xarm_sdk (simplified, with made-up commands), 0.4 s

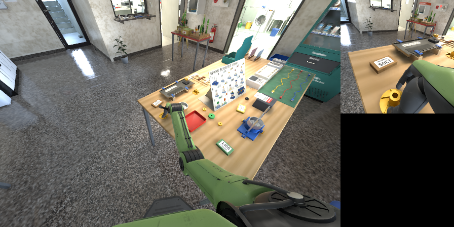R 691 -44 29, 14 41 -90, 95 -32 0, 28, tips 15 17 124, 15 76 125, 6 44 74, -10 40 66. Base. Head -8 48. Camera 128 -11 653, 66 -9 -74, -14 -99 0
arm.set_servo_cartesian([690.8, -43.9, 29.3, -179.9, -25.9, 71.2])
arm.set_gripper_position(245)
arm.move_thumb(15.0, 17.4, 124.2)
arm.move_index(15.2, 76.4, 125.4)
arm.move_middle(6.3, 43.6, 74.3)
arm.move_ring(-10.0, 40.1, 65.9)
base.move(0.0, 0.0, 0.0)
head.move(-8.1, 48.0)

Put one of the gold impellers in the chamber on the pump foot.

arm.set_servo_cartesian([690.5, -44.0, 29.3, -179.9, -25.9, 71.2])
arm.set_gripper_position(172)
arm.move_thumb(15.0, 22.4, 124.2)
arm.move_index(15.2, 70.4, 125.4)
arm.move_middle(6.3, 43.8, 73.8)
arm.move_ring(-9.7, 40.1, 65.2)
head.move(-8.3, 48.1)
